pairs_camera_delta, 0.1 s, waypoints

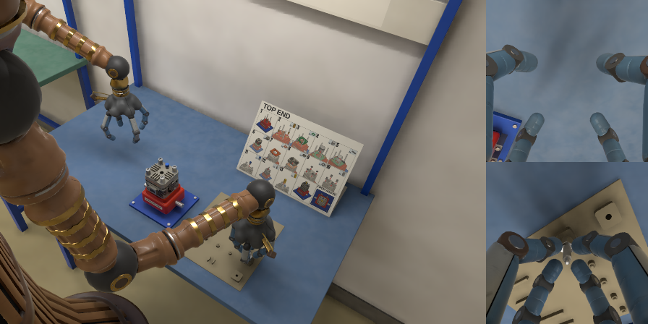R 21 288 1218, -9 71 69, -94 -30 18, 24, tips 0 -22 179, 22 0 179, 0 21 179, -22 0 179. L -459 -123 1498, -9 72 69, -63 -58 52, 101, tips 0 60 179, 61 0 179, 0 -60 179, -60 0 179. Base. Camera 1108, 9 -71 -69

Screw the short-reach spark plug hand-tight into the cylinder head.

R: position x=+0 y=+2 z=+1 rotation rx=+0.1 ry=+0.3 rz=+0.3 grip=+1 thumb thumb_x=+0 thumb_y=+0 thumb_z=+0 index index_x=+0 index_y=+0 index_z=+0 middle middle_x=+0 middle_y=+0 middle_z=+0 ring ring_x=+0 ring_y=+0 ring_z=+0 | L: position x=+0 y=+0 z=+0 rotation rx=+0.3 ry=+0.2 rz=+0.2 grip=-1 thumb thumb_x=+0 thumb_y=+0 thumb_z=+0 index index_x=+1 index_y=+0 index_z=+0 middle middle_x=+0 middle_y=+0 middle_z=+0 ring ring_x=+0 ring_y=+0 ring_z=+0 | base forward=+0 left=+0 turn_left=+0.0
